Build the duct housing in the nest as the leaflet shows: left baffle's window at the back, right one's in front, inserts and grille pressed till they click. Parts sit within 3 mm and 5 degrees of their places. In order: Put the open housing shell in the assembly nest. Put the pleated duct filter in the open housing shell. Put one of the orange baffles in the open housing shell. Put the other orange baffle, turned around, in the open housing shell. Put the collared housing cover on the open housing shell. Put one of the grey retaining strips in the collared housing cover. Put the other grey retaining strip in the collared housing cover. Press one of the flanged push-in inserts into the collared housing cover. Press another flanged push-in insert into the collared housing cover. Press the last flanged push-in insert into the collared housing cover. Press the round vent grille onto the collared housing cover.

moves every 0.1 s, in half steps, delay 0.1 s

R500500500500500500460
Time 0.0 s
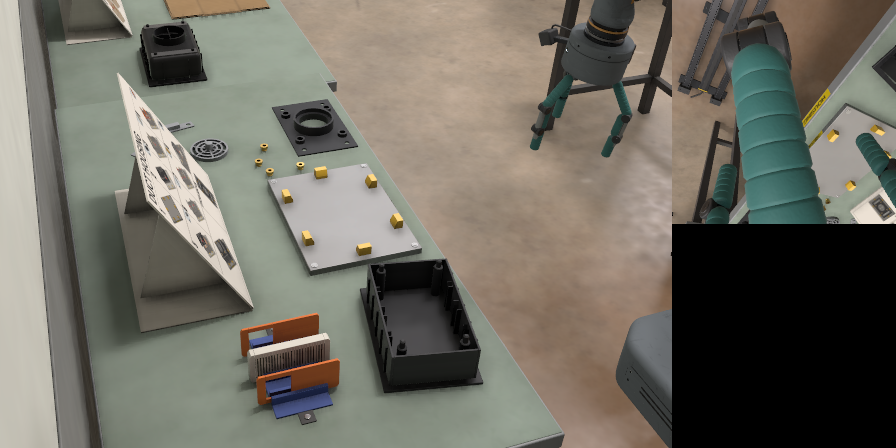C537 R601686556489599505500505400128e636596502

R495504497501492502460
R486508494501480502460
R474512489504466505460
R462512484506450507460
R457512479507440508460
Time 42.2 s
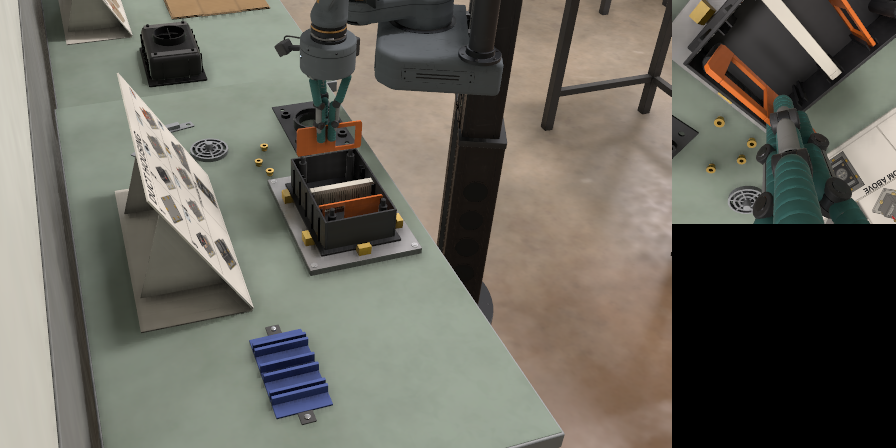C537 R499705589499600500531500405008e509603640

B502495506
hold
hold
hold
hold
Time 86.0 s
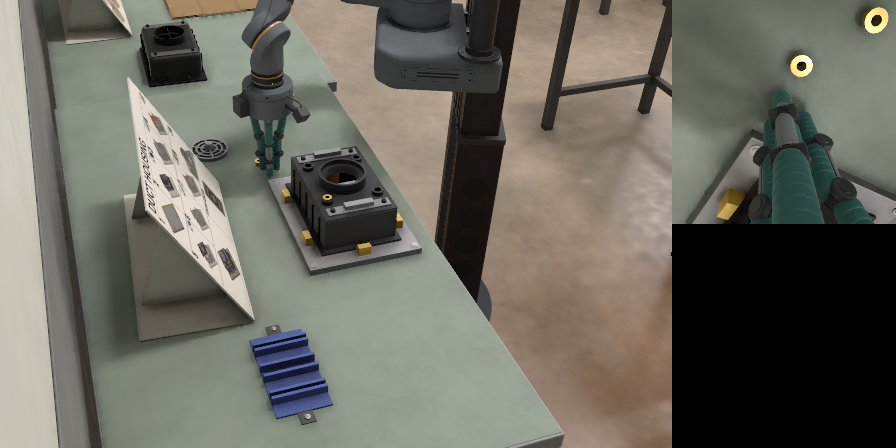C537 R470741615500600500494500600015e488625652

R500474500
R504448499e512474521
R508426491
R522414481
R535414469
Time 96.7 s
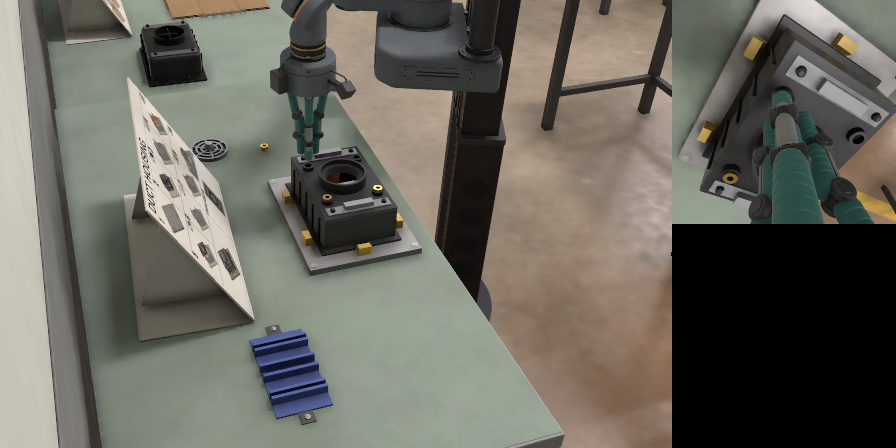C537 R491715588501600499494501600015e501618642

R501520502
R500516500
R500518500
R500518500
R500518500
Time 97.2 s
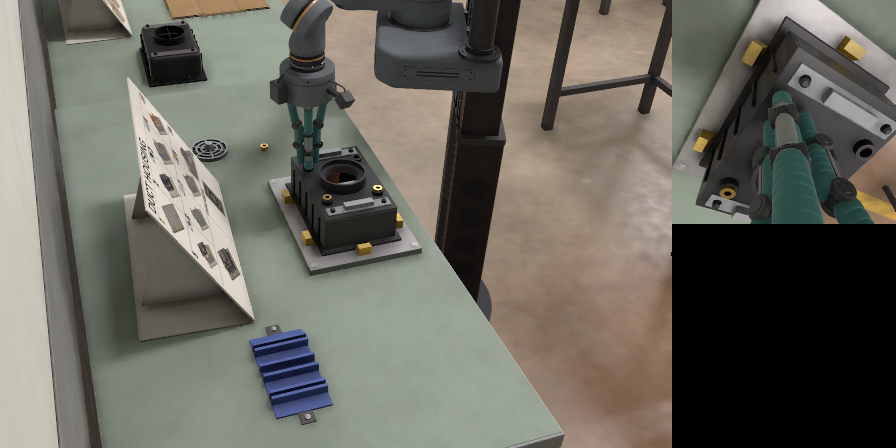C537 R491719588501600499494501600015e501619642

R500518500
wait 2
R500506500
R500496500
R500494500
hold
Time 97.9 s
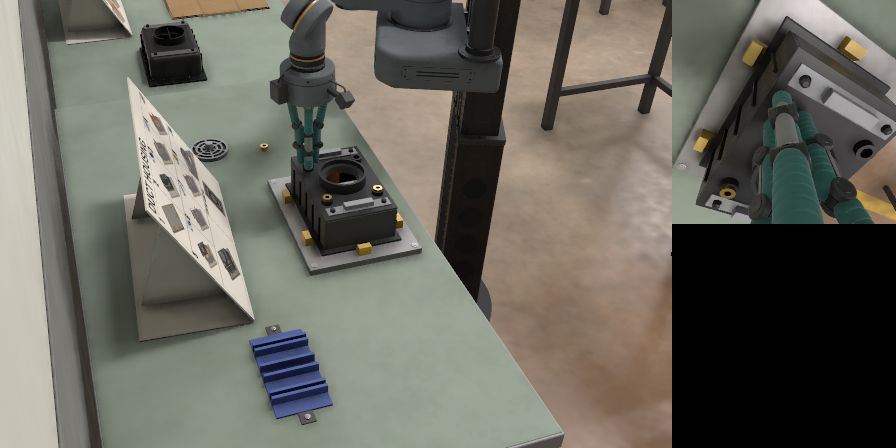C537 R490719588501600499494501600015e501619642

R500496500
hold
hold
R500502500
R500504500500500500510
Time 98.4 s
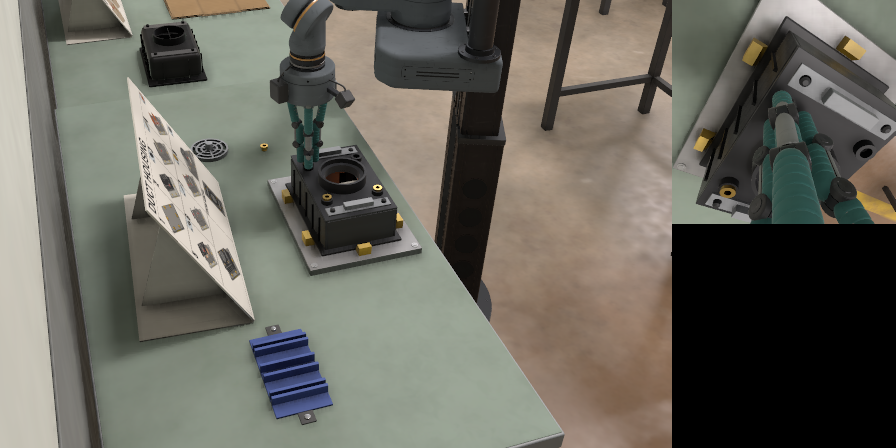C537 R490718588501600499494501600015e501619641

R500504500500500500508
hold
hold
hold
hold
R500482500
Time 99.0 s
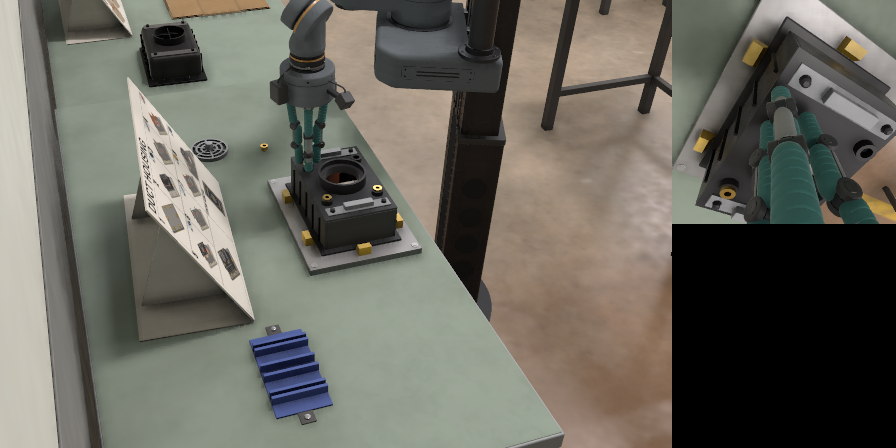C537 R490719588501600499494501600023e501619641

R499466502500500500513
R492464517
R483472536
R472484560
R461500580
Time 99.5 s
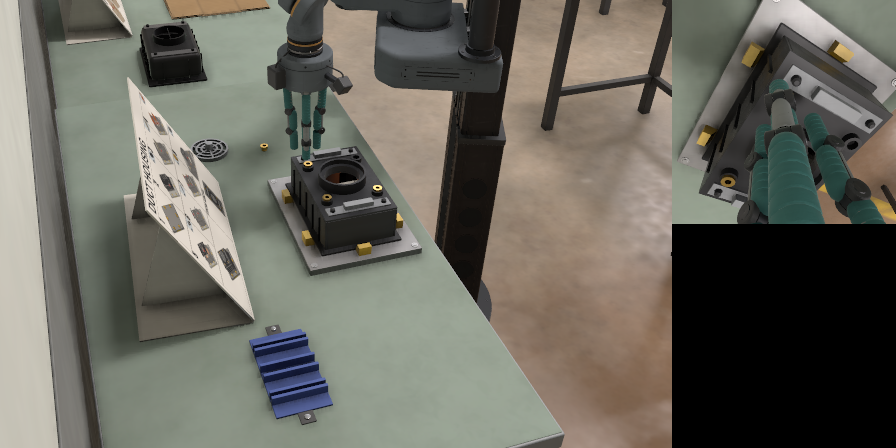C537 R489712592501600499494501600036e500615646

R455512590502500499500
R456520592
R458528591
R457532589
R459538587
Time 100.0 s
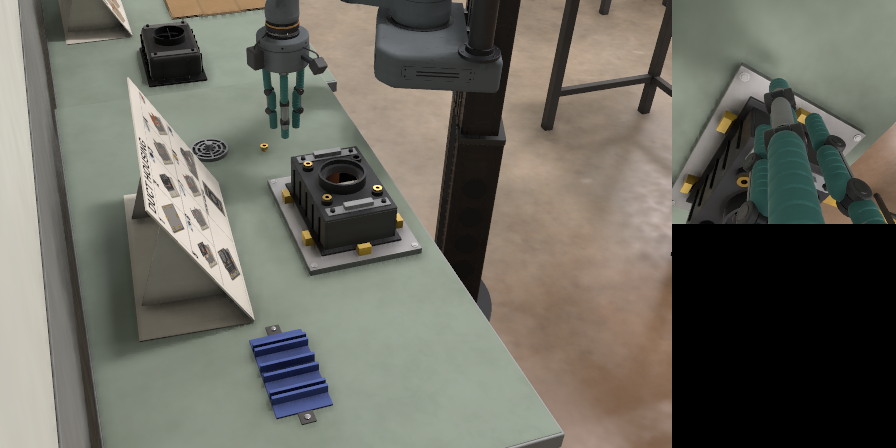C537 R477716615501600499494501600036e496611663

R458546585502500501500
R463554575
R470558563
R480550539
R491538519
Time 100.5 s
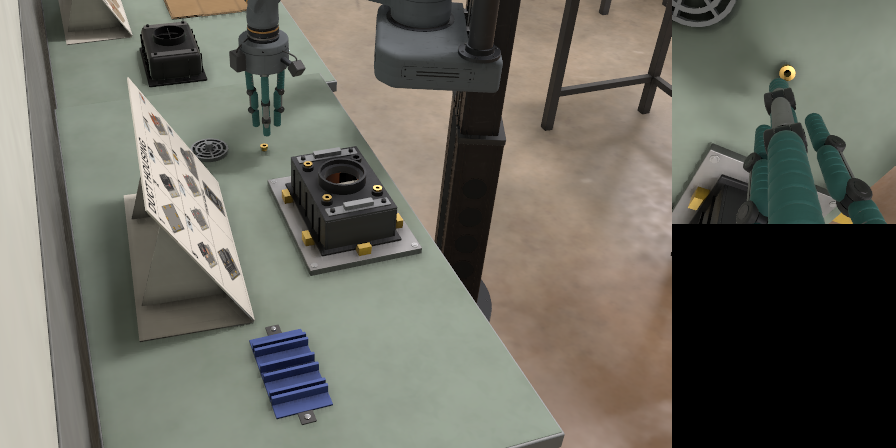C537 R467729636501600500494500600036e490613672

R497520505
R500506500
hold
R500500500
R500504500500500500493
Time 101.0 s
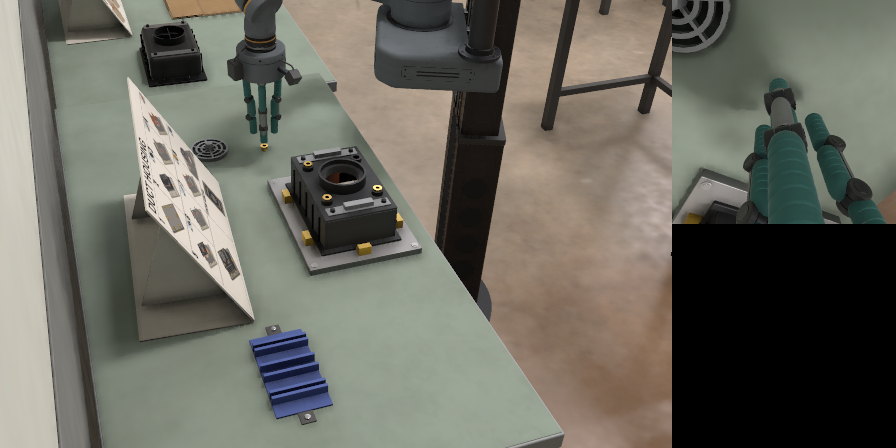C537 R465734639500600500494500600036e488616671

R500520500
R500534500
R498534499
R498524499
R500512500
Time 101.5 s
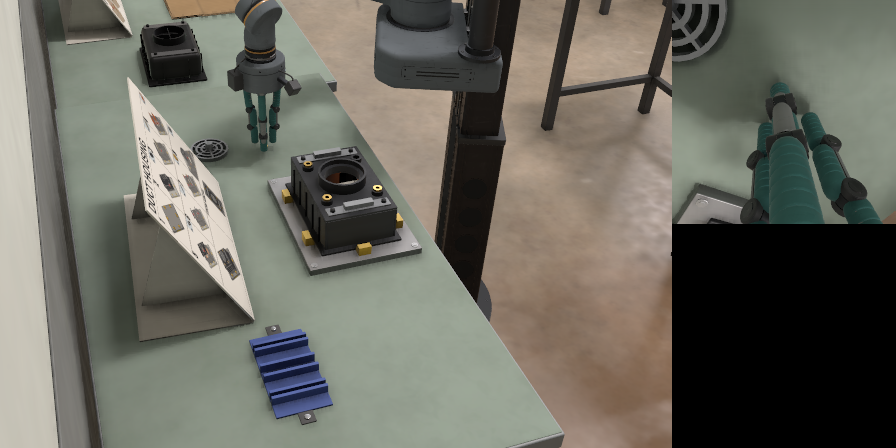C537 R465740639501600500494500600029e486620669

hold
hold
R500500500500502500478
hold
hold
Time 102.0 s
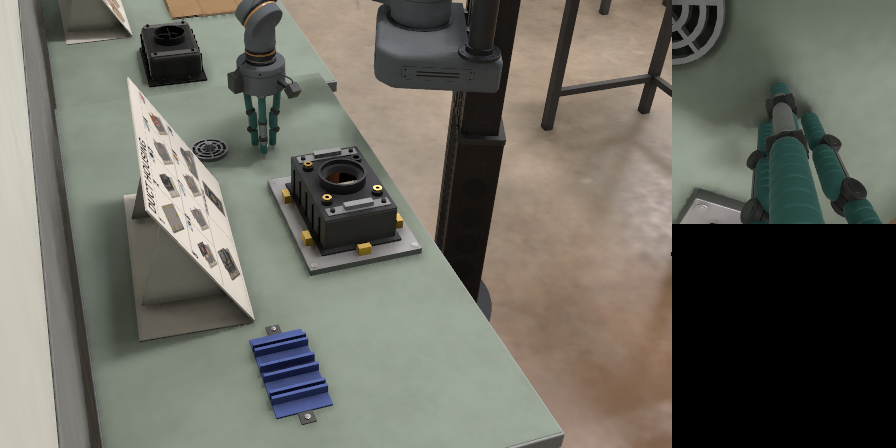C537 R465741639501600500495500600024e486621668

hold
hold
hold
hold
hold
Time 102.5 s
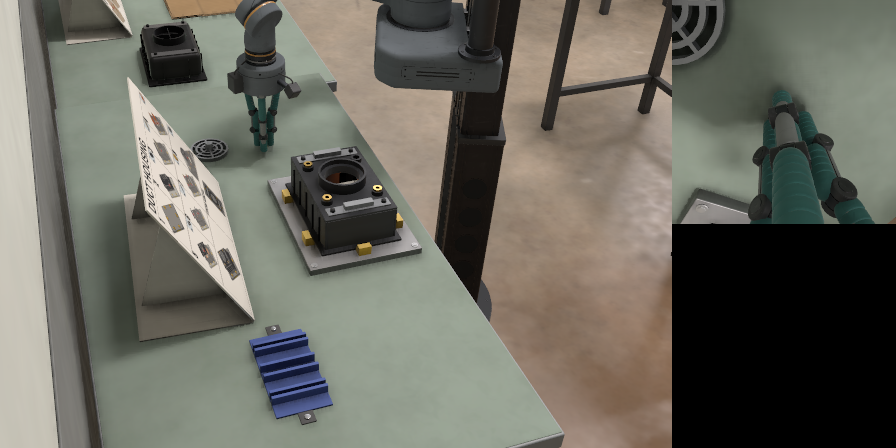C537 R465741639501600500495500600016e486621668

hold
hold
R500488500
R502472499
R510452493
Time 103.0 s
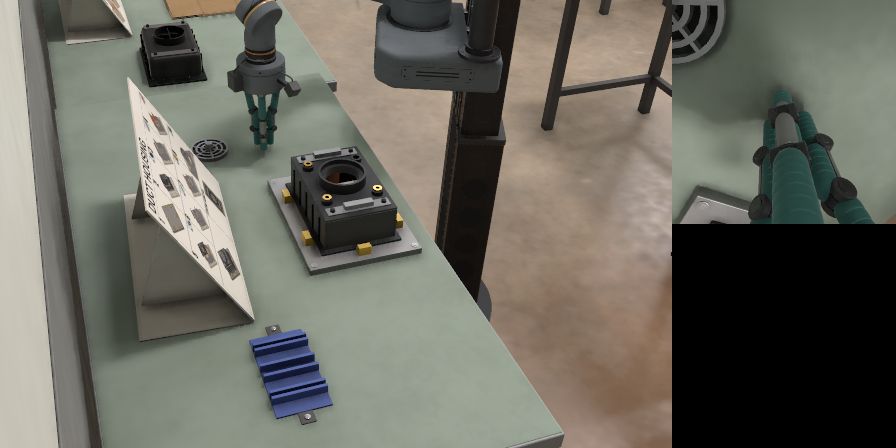C537 R465739639500600500495500600015e487619670

R524438481
R540434466
R553436453e543472496
R563444444
R566452441
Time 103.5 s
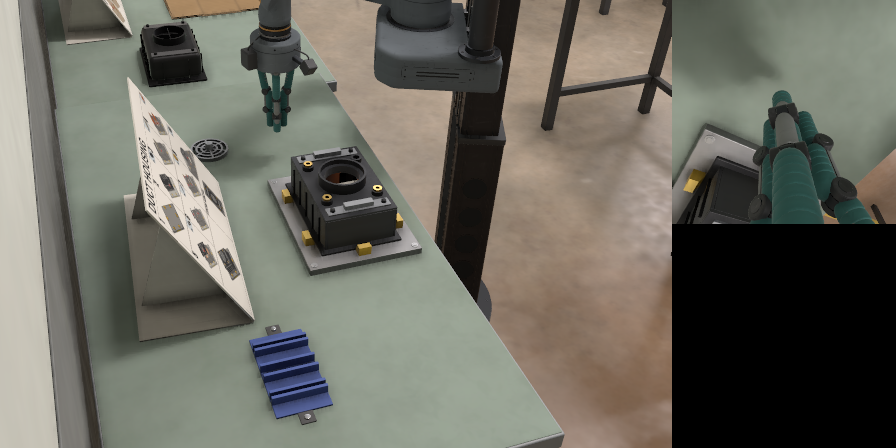C537 R477722629500600500495500600015e497610670

R570458438
R570462438
R572468438500498500500
R573472435
R573478435
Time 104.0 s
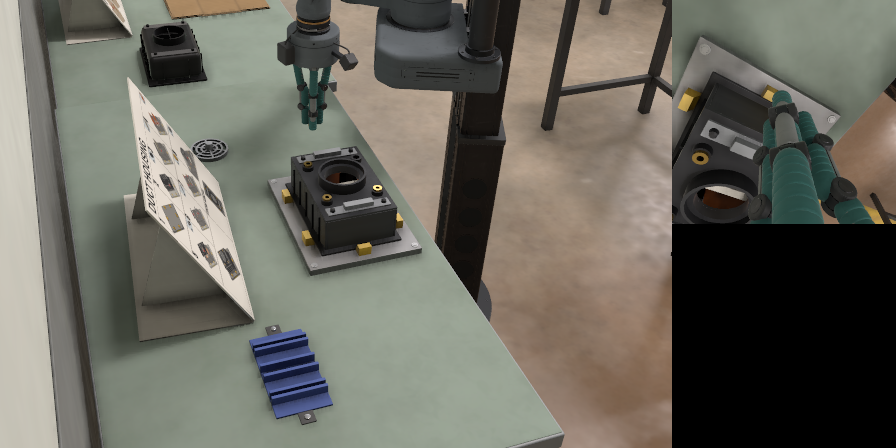C537 R494712614500600500494500600015e504607664

R573482435
R572492438
R563500444
R545512460
R522518477
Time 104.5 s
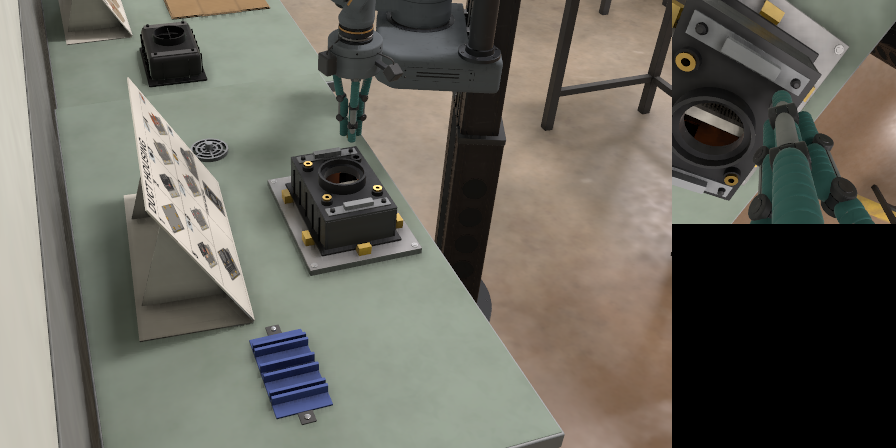C537 R513710597500600501494499600015e513610650

R508514491
hold
hold
hold
R498516501
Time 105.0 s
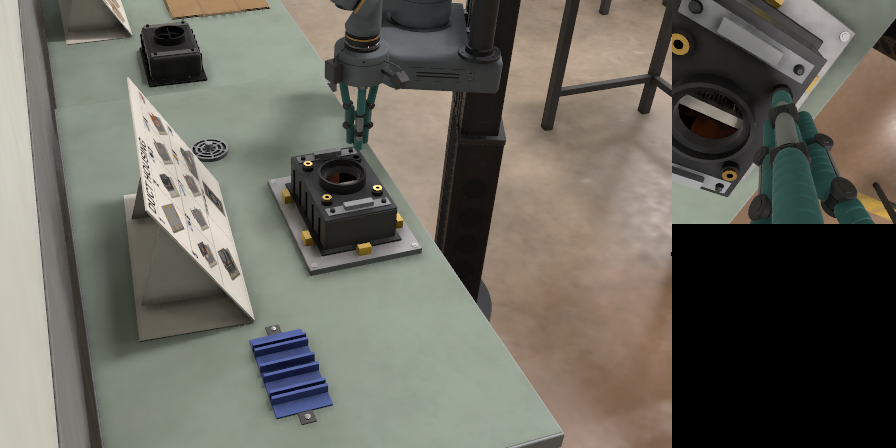C537 R515712596500600500494500600015e513611649

R496530501
R498528501499500498500
R500520500
R500518500
R500516500
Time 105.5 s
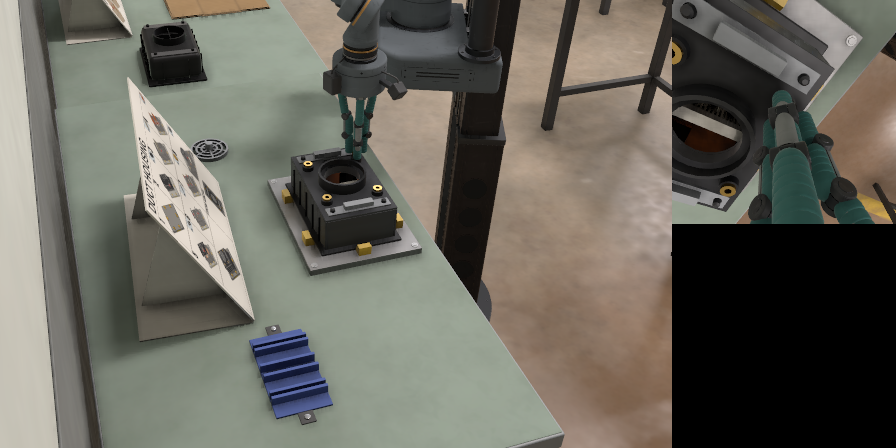C537 R514719596501600500494500600015e513614647

R500516500
R500520500
R500520500
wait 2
R500506500
R500496500
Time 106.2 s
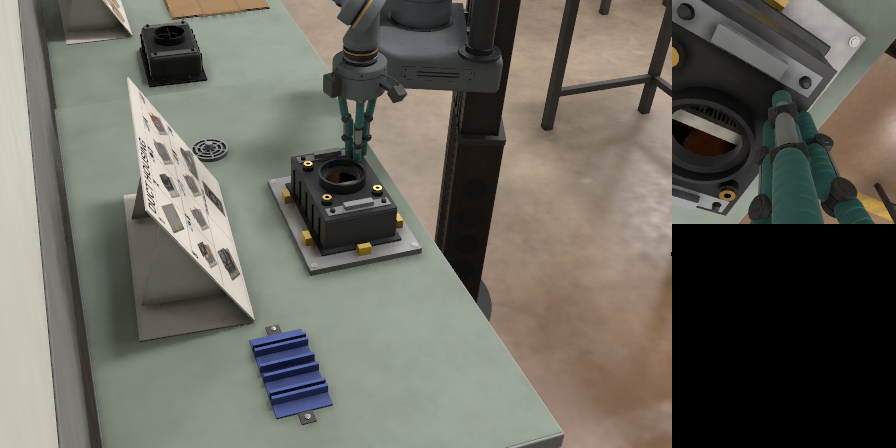C537 R514719596501600499494501600015e513614647

R500494500
R501494502
hold
hold
R500502500
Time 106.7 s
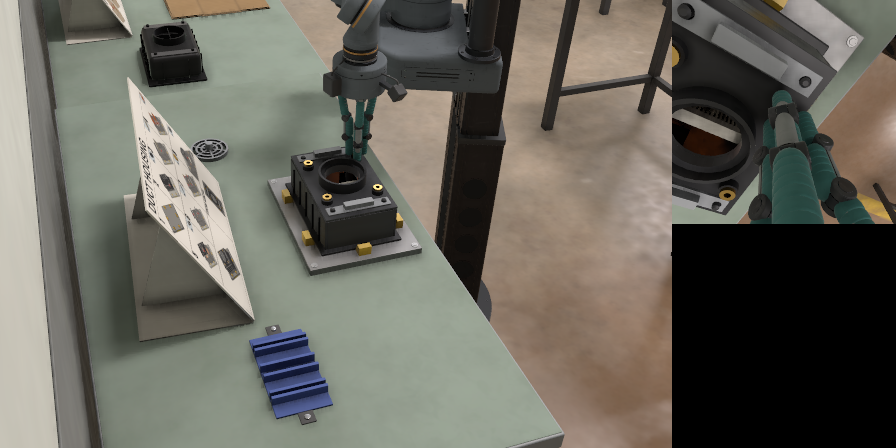C537 R514719596501600500494500600015e513614647

R500504500498498501510
R500502500500500500507
R500500500500500500500
hold
hold
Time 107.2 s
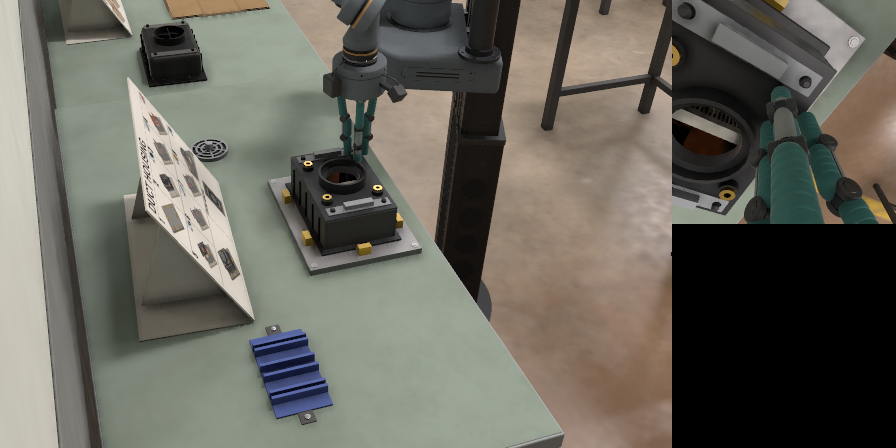C537 R514719596501600500494500600022e513614647

hold
R500476500
R496452501500500500513
R480454510
R461470522
R433484536502498499500
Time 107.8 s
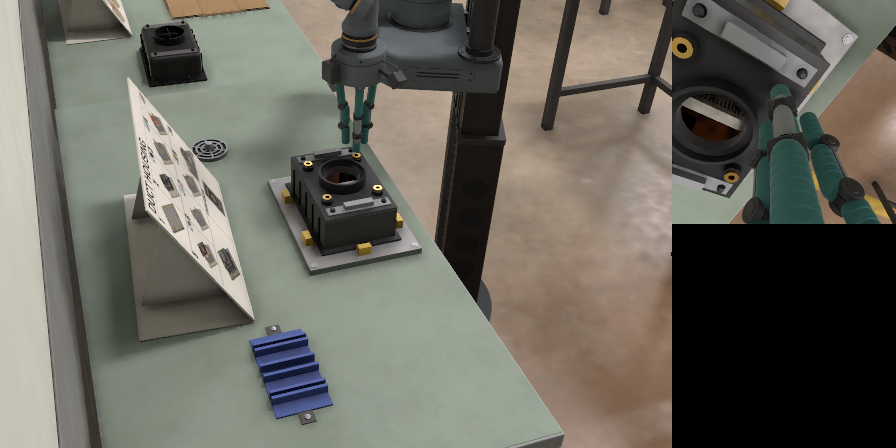C537 R513712597501600499493501600029e512610650

R411494546502496501500
R402502551501496502500
R400508552500496500500
R400512552
R400514550500496500500e455514532
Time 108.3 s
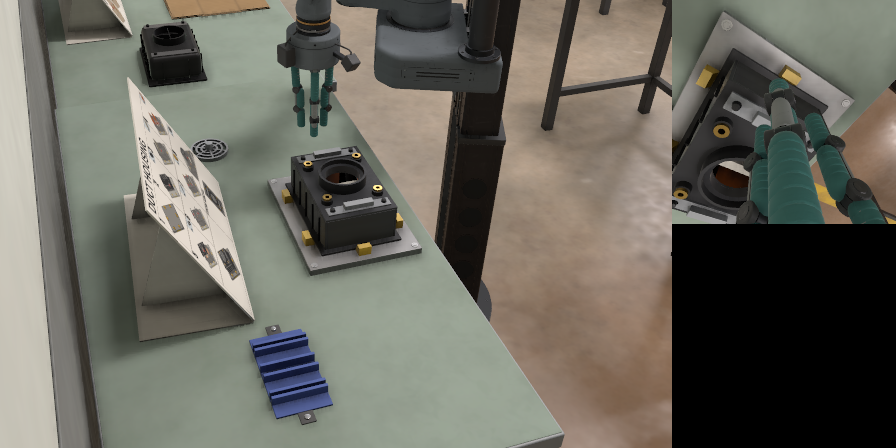C537 R487711610501600499490501600035e500608661

R402518551501496502500
R403520553501496502500
R404524549
R404526549501496502500
R404532549501496502500
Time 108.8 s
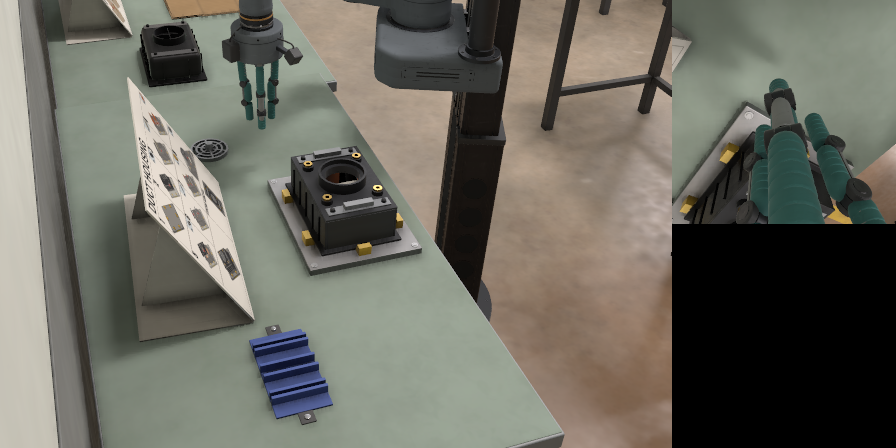C537 R463715622501600499487501599036e489612666

R408536548501496502500
R411544546
R422550539501498502500
R448548528
R472538512
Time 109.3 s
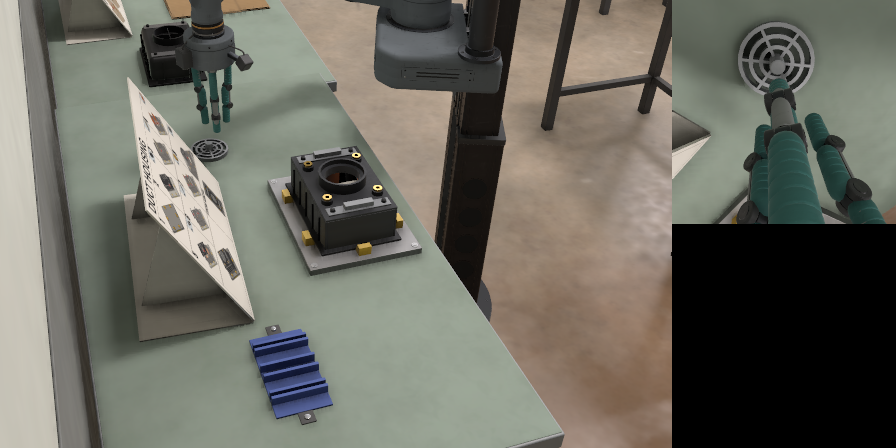C537 R439726635501600500484500599036e474621669

R491522505
hold
hold
hold
R501518498500498500494
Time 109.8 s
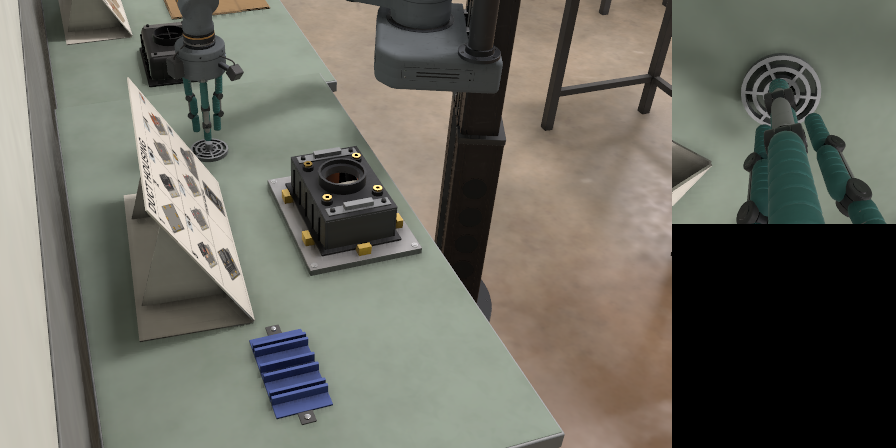C537 R435732637501600500484500599036e471624669

R503536497499498502500
R503542497
R500536500
R500522500
R499508498500500500500
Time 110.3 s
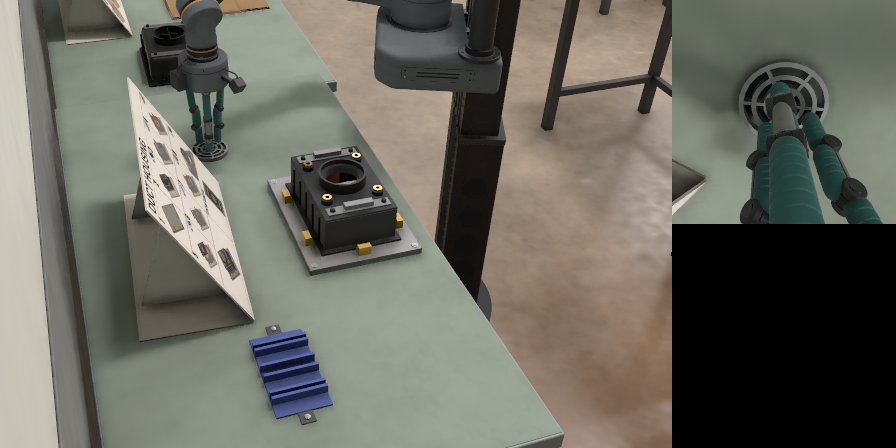C537 R436740636500600500483500599029e470629668

hold
R500498500500500500478
hold
hold
hold
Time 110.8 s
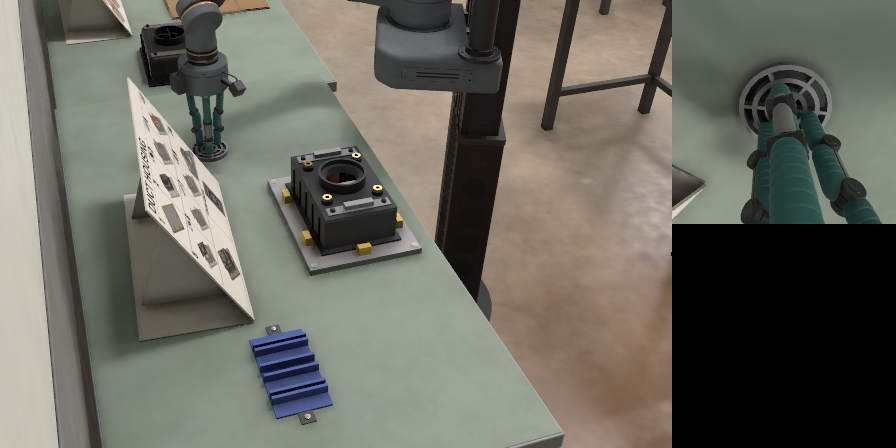C537 R436740636500600500483500599025e470629667

hold
hold
hold
hold
hold
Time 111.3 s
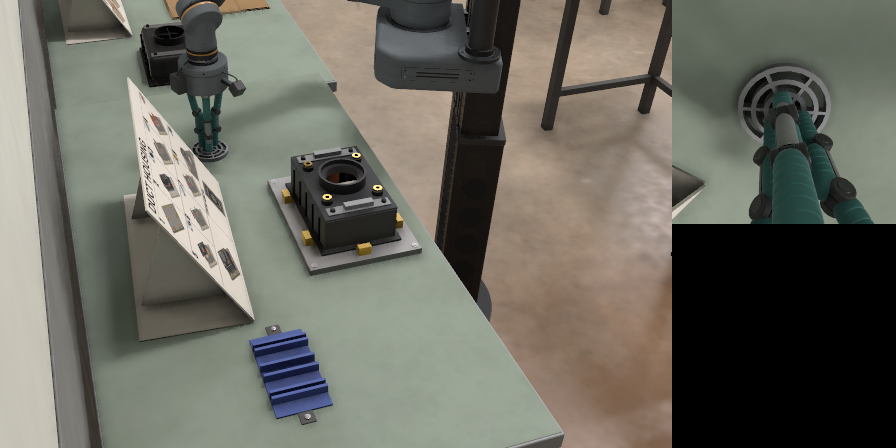C537 R436740636500600500483500599014e470629667

hold
R500488500
R502474499
R512452492
R524434481
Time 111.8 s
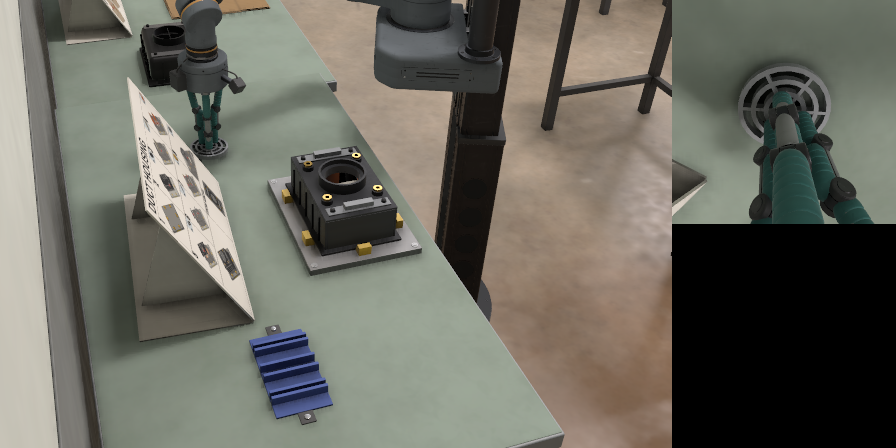C537 R436738636500600500483500599014e470627668

R542430465
R557436452
R567446445
R573454442501502498500
R574460439
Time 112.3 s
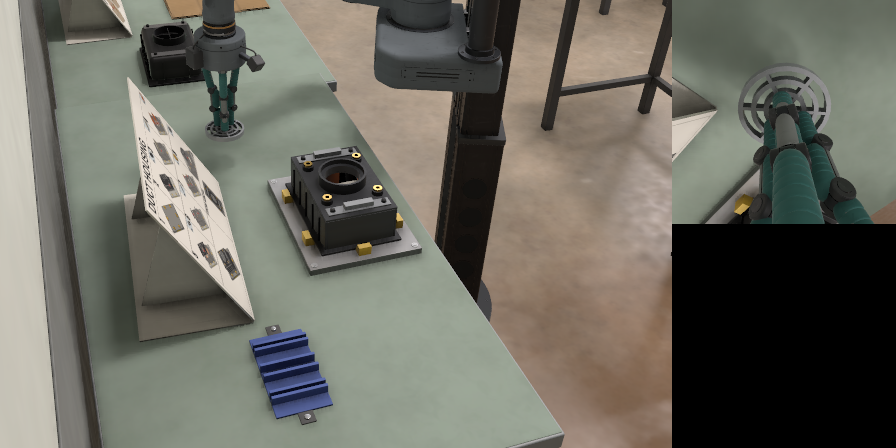C537 R448721626499600499483500599014e481616666

R575464437
R577470436e540494472
R577474436
R580476437
R579478435499502498500
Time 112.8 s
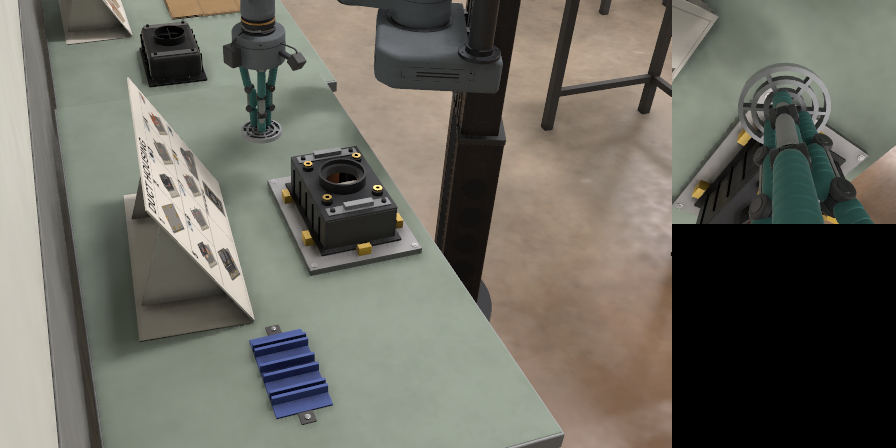C537 R469711610500600500484500599014e492613658

R579482434
R581484433
R581488433
R581492433
R575498437
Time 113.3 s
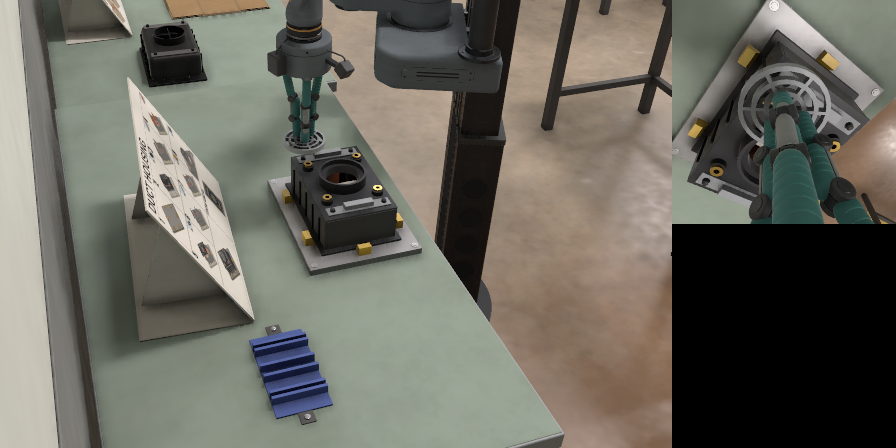C537 R491707592500600500485500599014e502613646

R569504443
R550512458499502498500
R532518474
R513512488
hold
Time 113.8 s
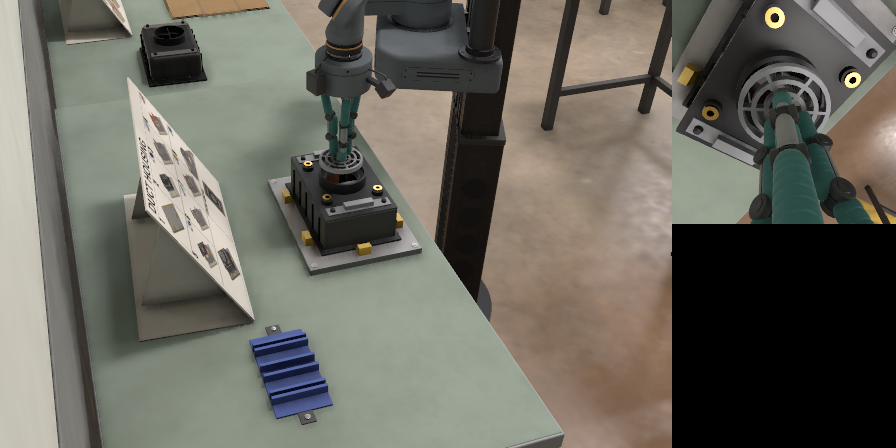C537 R507709579501600501486499599014e510617634

hold
hold
hold
R500512500499502502500
R501522502
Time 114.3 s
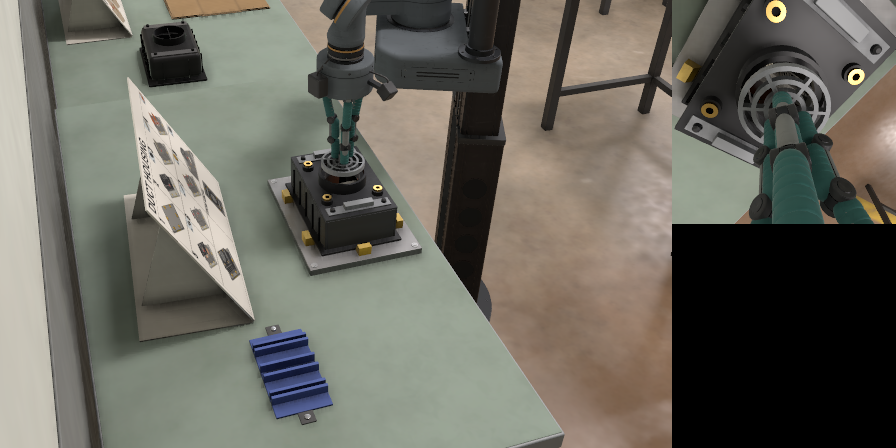C537 R507709578501600500486500599014e510617635

R501522502499502502500
R500518500
R500516500
R500516500
R500516500
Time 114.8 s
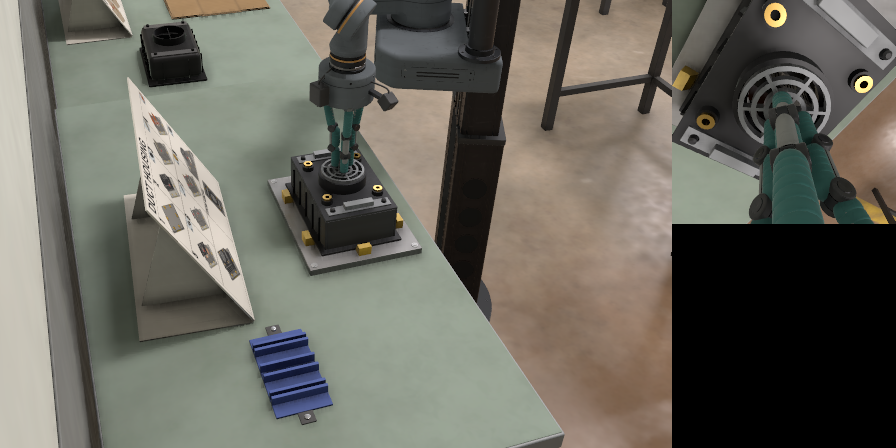C537 R507714579499600500487500599014e510619634

R500516500
R500522500
R500526500
R500526500
hold
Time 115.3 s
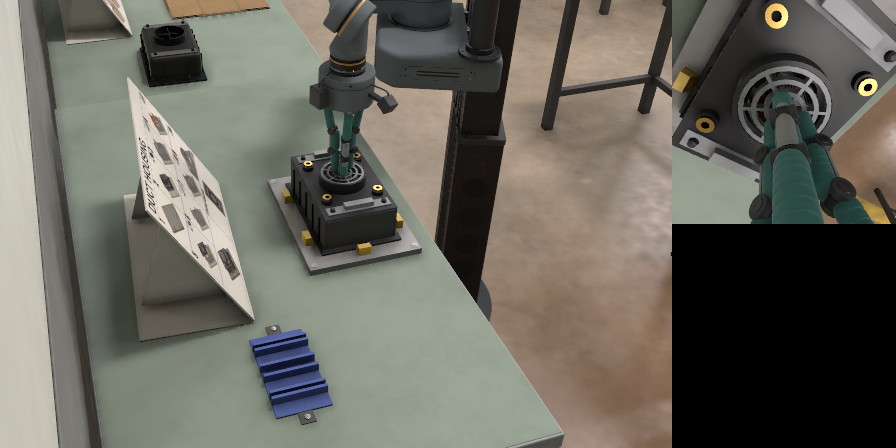C537 R507716579499600498488501599014e510619634

R500524500
hold
R500522500
R500516500
R500508500
R500500500
R500494500
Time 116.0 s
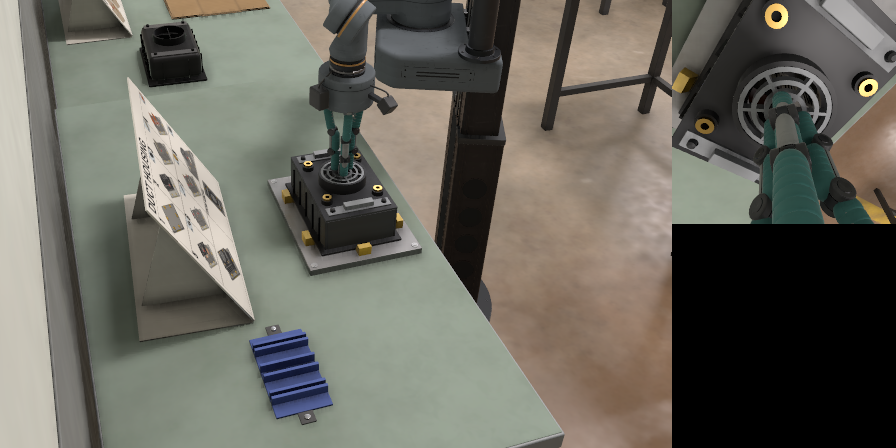C537 R507716579499600499488501599014e510619634

hold
R500494500
hold
hold
hold
R500502500
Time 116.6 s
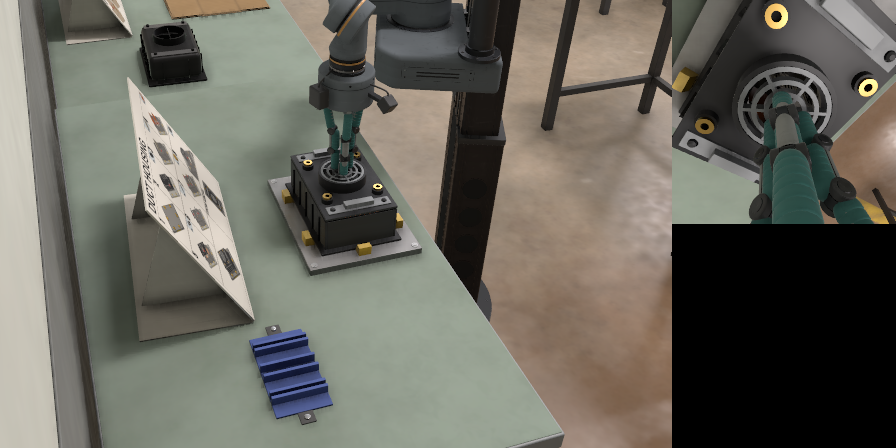C537 R507715579499600499487500599014e510619634

R500504500500500500511
hold
hold
hold
hold
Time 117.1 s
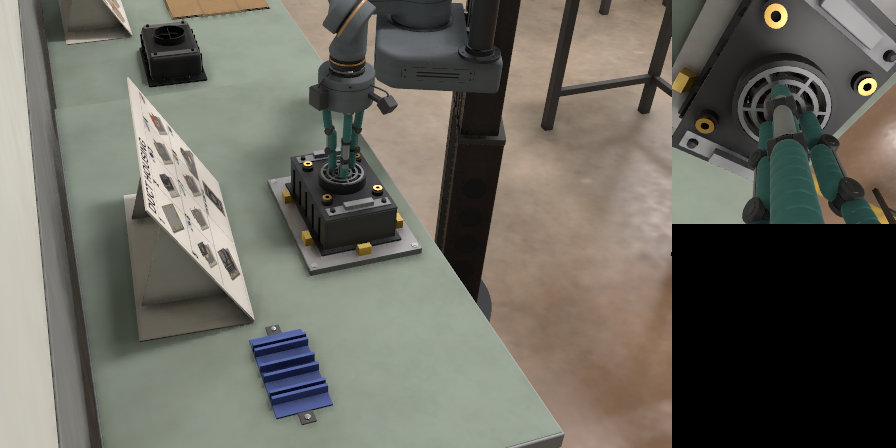C537 R507716579499600499487501599025e510619634

R500502500
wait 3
R500480500
R500456500500500500540
R501442502500500500540
R503440503502500499540
